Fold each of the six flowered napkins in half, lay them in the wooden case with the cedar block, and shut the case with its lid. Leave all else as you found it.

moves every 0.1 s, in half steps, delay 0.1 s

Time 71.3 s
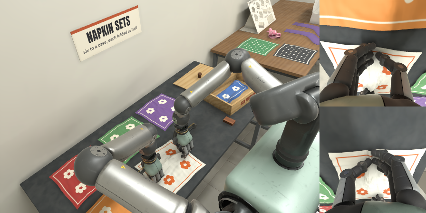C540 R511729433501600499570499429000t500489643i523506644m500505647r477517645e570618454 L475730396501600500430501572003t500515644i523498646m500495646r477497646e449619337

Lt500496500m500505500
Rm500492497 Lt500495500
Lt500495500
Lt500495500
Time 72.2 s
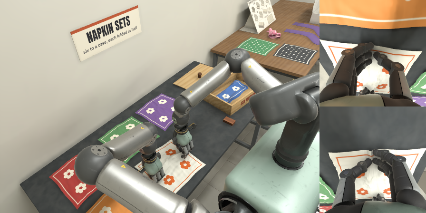C540 R511729433501600499570499429000t500489643i523509645m500507647r477519646e570618454 L475729396501600500430501572002t500511645i523493646m500491646r477493646e450619338

R502490497t500484500i500515500m500517499 L503492500t500512500i500488500m500490501r500488500
R502492497 L501494498t500512500i500488500m500490501r500488500
R502496497 Lt500512500i500488500m500489500r500488500
R505498496m500502500r500501500 L501498498t500512500i500488500m500489500r500488500
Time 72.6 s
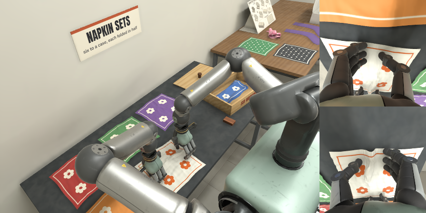C540 R511728433501600499570499429053t500464645i523534647m500534647r477535647e571617454 L475728397501600500430501572031t500525645i523477646m500476647r477477646e450618338

R505498496 Lt500509500i500491500m500491500r500491500
R505498496 Lt500506500
R505498496
hold
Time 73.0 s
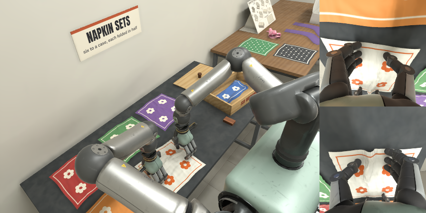C540 R512728433501600499570499429056t500462645i523536647m500536647r477536647e571617454 L475728397501600500430501572052t500535645i523466646m500466647r477466646e450618338

L501498498
hold
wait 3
R500506493 L504506501
R500512490500502500500 L506512502
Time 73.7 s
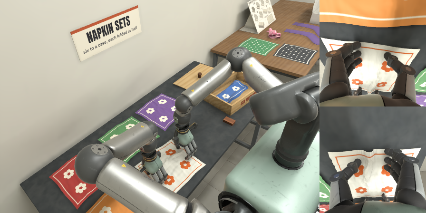C540 R512728432501600499570499429056t500462645i523536647m500536647r477536647e571617454 L475728397501600500430501572055t500537645i523464646m500464647r477464646e450618338

R500512490 L503512502
R499510494 L502508501
L503506500
L503506500500502500500
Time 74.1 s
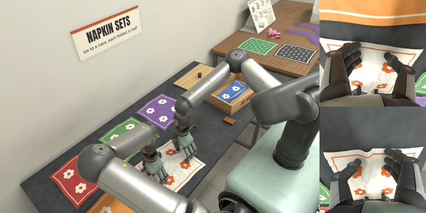C540 R512730431501600499570499428056t500462645i523536647m500536647r477536647e570619454 L476730398501600499430501572056t500537645i523464646m500464646r477464646e450619339

Ri500501500
L502506501500500500500
hold
Rt500502500i500498500m500498500r500498500 Lt500499500i500502500m500502500r500501500
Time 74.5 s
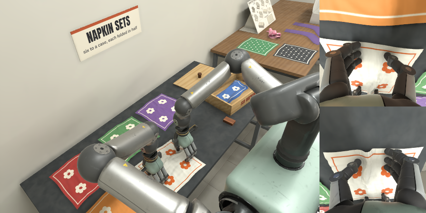C540 R512730431501600499570499428056t500462645i523536647m500536647r477536646e570619454 L476730398500600499430501572056t500537645i523464646m500463646r477464646e451619339

Rt500505500i500495500m500495500r500495500 Lt500495500i500505500m500505500r500505500
Rt500509500i500491500m500491500r500491500 Lt500491500i500509500m500509500r500509500
Rt500512500i500488500m500488500r500489500 Lt500488500i500512500m500512500r500512500
Rt500512500i500488500m500488500r500488500 L501506498t500488500i500512500m500512500r500512500
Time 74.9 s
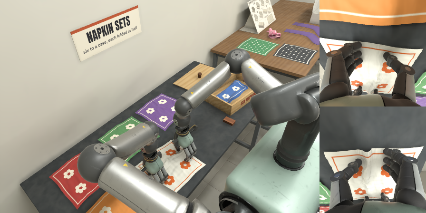C540 R512730431501600499570499428052t500464645i523533647m500534647r477533647e570619454 L476730398501600499431501572053t500536645i523466646m500465646r477467647e451619340

Rt500512500i500487500m500495500r500488500 Lt500488500i500512500m500512500r500512500
Rt500512500i500494500m500501500r500495500 Lt500488500i500512500m500499500r500505500
Rt500511500i500494500m500501499r500495500 Lt500494500i500505500r500505500
Rt500506498i500496499m500494499r500497499 Lt500494499i500501499r500504500
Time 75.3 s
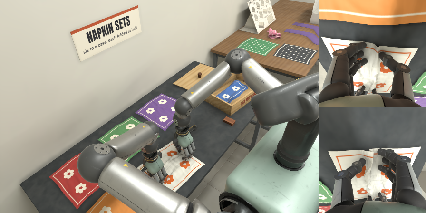C540 R511730431501600499569499428040t500474646i523520647m500531647r477520647e570619454 L476729398501600499430501572035t500524646i523476647m500470647r477480647e451619339

Rt500517494i500490497m500486497r500491497 Lt500494498i500505499m500505499r500503499
R506506495498500499500t500526488i500486495m500481496r500486495 Lt500484494i500512497m500512498r500507498
Rt500527488i500486495m500484496r500486496 Lt500475488i500518495m500518496r500511495
Ri500489496m500487497r500489497 Lt500476488i500518495m500516496r500512496
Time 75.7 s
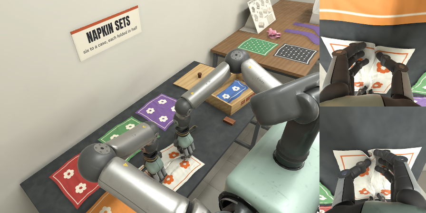C540 R512730431501600499569499428008t500492639i523508644m500518644r477509643e570619454 L476730398501600499430502572021t500514642i523478646m500475646r477486645e451619340

Rt500507498i500494499m500493499r500494499 Lt500484492i500514496m500511497r500510497
Rt500499502i500499501m500496500r500498500 Lt500494499i500507499m500506499r500505499
Rt500495504i500503502m500498500r500500501 Lt500501503i500503500m500503500r500502500
Rt500494505i500504503m500499501r500500502 Lt500505505i500499502m500501501r500499502
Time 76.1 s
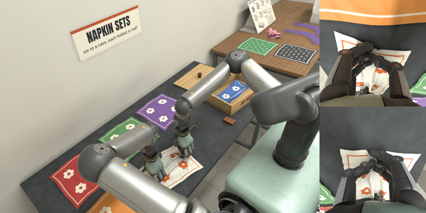C540 R512730431501600499569499428000t500498638i523502642m500514645r477505643e570619454 L476730398501600499431501572000t500499636i523492643m500484644r477494643e451620340

Rt500493505m500500501r500501502 Lt500507505r500499502
Rt500493504i500503502m500501501r500501501 Lt500507505i500498502m500499501r500498502
Ri500501501r500501501 Lt500507504
Rt500496502i500501501 Lt500505503m500499501
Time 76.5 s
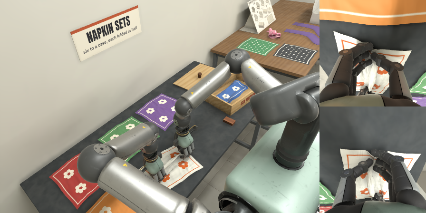C540 R512730431501600499569499428005t500491642i523505645m500514645r477506645e570619454 L476730398501600499431501572003t500505641i523491644m500484645r477493645e451620339

Rm500501501 Lt500504502r500498501
Rt500497501i500502501r500502501 Lt500504502i500497502m500498502
hold
Rt500497501 Lr500498501
Rm500502501 Li500498501
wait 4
R503498500t500496502i500503501r500503501 L501498498t500505502i500497501r500497501
R503490500t500492502i500509502m500506501r500509502 L501492498t500510502i500492501m500495501r500492501
R501480498t500488501i500515501m500509501r500515501 L501482498t500514502i500488501m500493501r500487501
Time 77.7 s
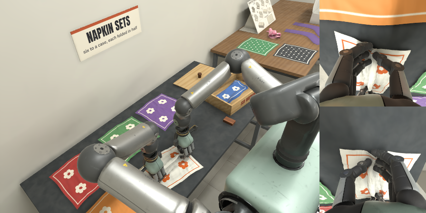C540 R512730431501600499569499428009t500488644i523506646m500514646r477507646e570619454 L476730398501600499431501572008t500509644i523490646m500484646r477491646e451619339

R502472497502500501500t500489500i500515500m500508500r500515500 L501472498502500501500t500514500i500488500m500494500r500487500
R502468497t500492500 L502468497t500510500i500492500m500496500
R501468498502500501500 L502470497
R501474498502502501500 L501476498502502501500
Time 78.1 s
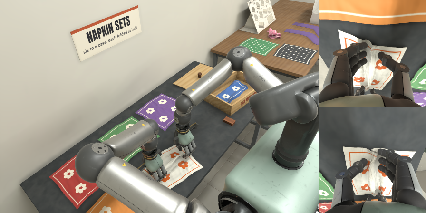C540 R512725431500600500569499428029t500477645i523522646m500523646r477522646e572616454 L476725398500600500431500572028t500523645i523478646m500477647r477478646e451616338

R502482497 L501482498
R505486493500504500500 L503484495500504500500
R508488489500506500500 L507488490500506500500
R511488484 L509488487500506500500
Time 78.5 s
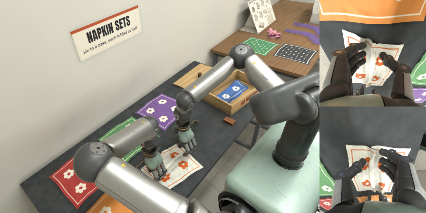C540 R512721430500600500568500427031t500475645i523524646m500524646r477524646e573613454 L476721397500600500432500573032t500526645i523476646m500476647r477476646e451614336

R514490480500504500500 L510490482500504500500
R514490476500506500500 L511490481500504500500
R518492471500506500500e500492497 L513492478500506500500
R520492468500506500500e500492497 L516492474500506500500
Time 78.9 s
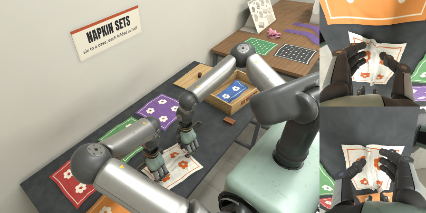C540 R515718426500600500565500424031t500475645i523524646m500524646r477524646e574612454 L478719394500600501435500576032t500526645i523476646m500476647r477476646e450612334

R522494464500506500500e501496498 L515494471500504500500
R525494461e500498497 L516494470499504502500e500490490
R525496461500504500500e498498499 L519496469500506500500e500490490
R524496463500504500500 L518496471500506500500
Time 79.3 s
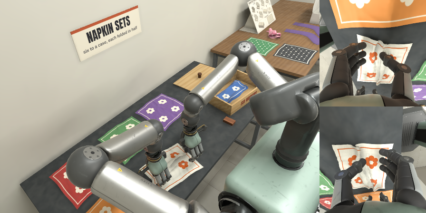C540 R519717419500600500562500422031t500475645i523524646m500524646r477524646e575611453 L481717388500600500438499578032t500526645i523476646m500476647r477476646e449611331

R521498466500504500500 L517498473
R517500473 L512498479500502500500
R511500481500502500500 L508500486
R507498490 L506500492
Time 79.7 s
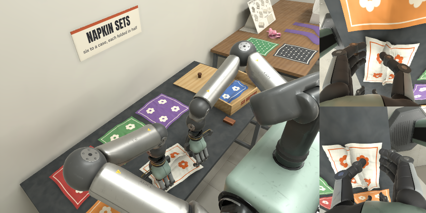C540 R523717412500600500560500420031t500475645i523524646m500524646r477524646e574610453 L484717383500600501440499580032t500526645i523476646m500476647r477476646e449610328

hold
hold
hold
R501510498500502500500 L501508498
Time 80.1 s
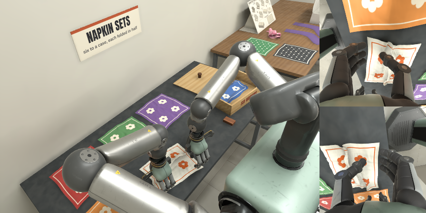C540 R524717411500600500560500420031t500475645i523524646m500524646r477524646e574610453 L485717382500600501440499580032t500526645i523476646m500476647r477476646e448610328

R501520498 L500520500498498499500
R503530500498504499500 L500530500
R502536501 L500534500500496500500
R503538502500504500500 L500536500500496500500
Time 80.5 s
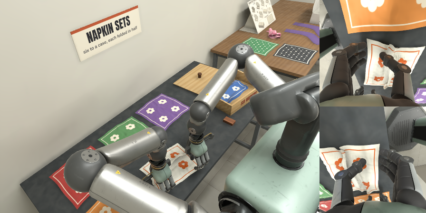C540 R524722411500600500558499418032t500475645i523524646m500524646r477524646e572613453 L485722382500600500439500579032t500526645i523476646m500476647r477476646e448612329

R504536501500504500500 L500534500500496500500
R503530500500504500500 L501530498500496500500
R503524500 L501524498500496500500
R503512500 L501514498
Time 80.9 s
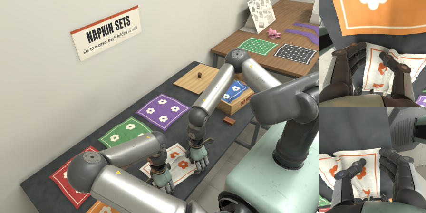C540 R525729411501600499556499417032t500475645i523524646m500524646r477524646e570619454 L484729382500600499437501578032t500526645i523476646m500476647r477476646e447618332

L501506498
hold
hold
Rt500503500i500497500m500497500r500497500 Lt500497500i500503500m500503500r500503500
Rt500504500i500496500m500496500r500496500 Lt500496500i500504500m500505500r500504500
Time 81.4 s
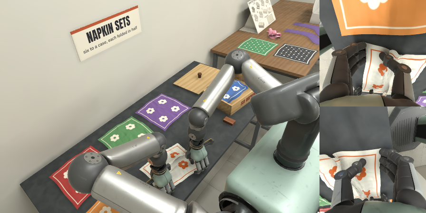C540 R525730411500600500556500417032t500474645i523524646m500524646r477524646e570620454 L484730382500600500436500577031t500525645i523477646m500476646r477476646e447619332

R501506498498502499500i500496500 Lr500504500
Rt500499500i500496500m500496500r500495500 Lt500495500i500504500r500504500
R504506498498500499500t500499500i500496500m500496500 Li500504500m500505500r500504500
Ri500496500m500496500r500495500 Lt500495500i500504500r500504500
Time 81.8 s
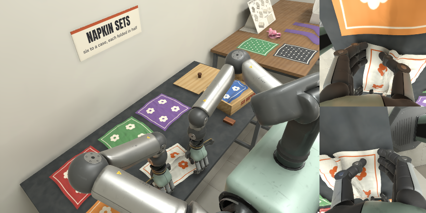C540 R525730411500600500555500416027t500475645i523519646m500519646r477521646e570620455 L484729383500600500436500577030t500524645i523480646m500476647r477481646e447618332

Ri500496500m500496500 Lt500494500i500504500m500506500r500504500
Rt500499500i500496500m500496500r500495500 Li500504500r500504500
Ri500496500m500496500 Lt500493499i500504500m500507499r500504500
Ri500496500m500496500r500495500 Lt500493499i500504500r500504500
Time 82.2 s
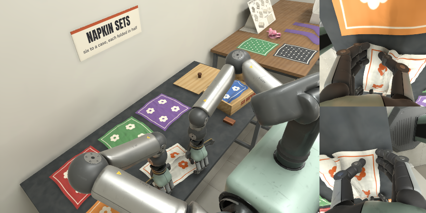C540 R525730411500600499555500417024t500473645i523515646m500515646r477520647e571620455 L484729383500600500436500577028t500523646i523485646m500476647r477485646e447618332

Ri500496500m500496500r500495500 Lt500493499i500504500m500507499r500505500
Rt500499500i500495500m500496500r500494500 Li500504500m500506499r500505500
Ri500495500m500495500 Lt500494499i500500501m500505500r500505500
Ri500495500m500495500 Lt500493499i500499500m500505500r500505500
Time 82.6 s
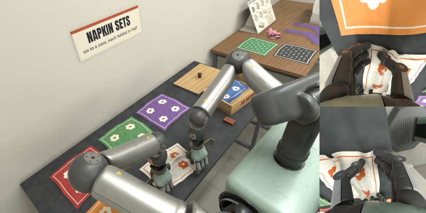C540 R525730411500600499555499417020t500472644i523510646m500510646r477518647e571620455 L484729383500600500436500577018t500519646i523487647m500484646r477490647e447618332

Ri500495500m500495500r500494499 Li500499500m500504500r500505500
Rt500499500i500495500m500495500r500494499 Lt500494500m500505500r500505500
Ri500495500m500495500 Lt500494500m500505500r500500499
Ri500495500m500495500 Lt500494500m500506500r500499500
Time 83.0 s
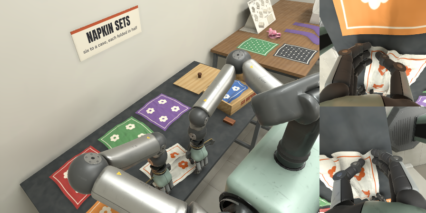C540 R525730411500600498555499417016t500471644i523504647m500505647r477517647e571620455 L485729382501600500437501577011t500515646i523488646m500486647r477493647e447619332

R498506503r500494500 Lt500493499m500502499
Rr500495500 Lt500493499r500499500
Rr500495500 Lt500493499
Rr500495500 Lt500493499
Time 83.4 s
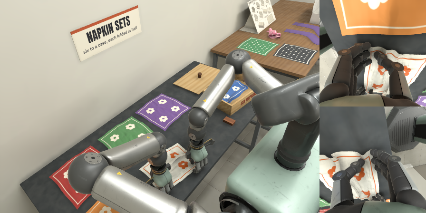C540 R525730410501600499555498417015t500471644i523503648m500504647r477510647e570620455 L484729383500600500436500577007t500511646i523486647m500486647r477492647e447618332

Rr500495500 Lt500493499m500501500
Rr500495500 Lt500493499
Rr500495500 Lt500493499
Rm500497499r500499500 Lt500494497i500502499m500503499r500502499
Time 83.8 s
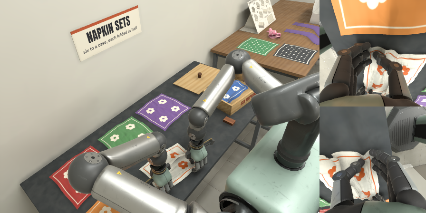C540 R525730411501600499555498417016t500471644i523500647m500504648r477504647e570620455 L484729383500600500436500577005t500509646i523486647m500486647r477492646e447618332

Rt500504500i500497499m500495498r500499499 Lt500490495i500505499m500506498r500504499
Rt500508499i500496498m500493497r500497498 Lt500488493i500506498m500507497r500506498
Rt500509498i500495498m500492497r500496498 Lt500489495m500506498
Rt500508498r500496498 Lr500503499
